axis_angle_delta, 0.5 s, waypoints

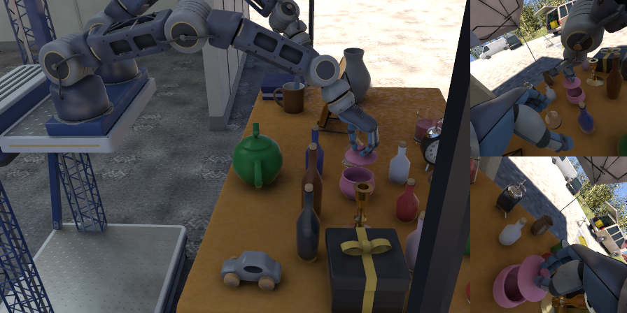R 949 -235 145, 0 0 -100, 92 -40 0, 13, tips 13 27 104, 18 52 105, 4 52 105, -11 47 102. L 833 -59 237, -12 -40 -91, -96 29 0, 66, tips 13 0 104, 18 -78 105, 3 -78 105, -10 -79 103. Camera 782 -1201 699, -13 85 -51, 99 11 -7

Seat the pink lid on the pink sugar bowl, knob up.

right position: -0.2 0.2 -1.8; rotation: -0.53 0.85 0.00 2.2; gripper: 0.0; thumb: 0.1 1.1 -0.3; index: -0.1 -0.6 -0.2; middle: -0.1 -0.3 -0.1; ring: 0.0 0.0 0.0
left position: 0.0 0.0 0.0; gripper: 6.6; thumb: 0.0 0.0 0.0; index: 0.0 -0.1 0.1; middle: 0.0 0.0 0.0; ring: 0.0 0.0 0.0
